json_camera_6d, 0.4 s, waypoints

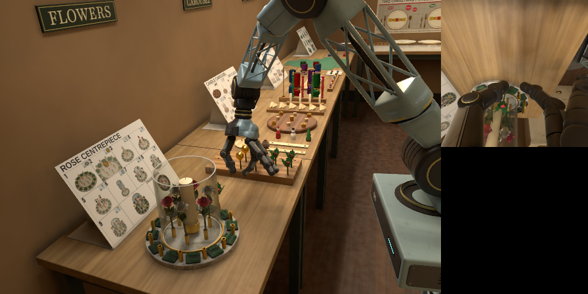R 65 76 1197, -6 99 14, 91 12 -40, 21, tips 0 -23 176, 30 121 160, 0 21 178, -30 124 157. Camera 692, -7 -91 -41
{"arm": {"position": [0.065, 0.076, 1.197], "rotation": [0.414, -0.105, 0.904, 0.908, 0.117, -0.402], "gripper": 0.021, "thumb": [0.000, -0.023, 0.176], "index": [0.030, 0.121, 0.160], "middle": [0.000, 0.021, 0.178], "ring": [-0.030, 0.124, 0.157]}}

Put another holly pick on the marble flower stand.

{"arm": {"position": [0.183, 0.019, 1.268], "rotation": [0.600, -0.077, 0.796, 0.792, 0.197, -0.578], "gripper": 0.021, "thumb": [0.000, -0.023, 0.176], "index": [0.030, 0.126, 0.155], "middle": [0.000, 0.021, 0.178], "ring": [-0.030, 0.124, 0.158]}}
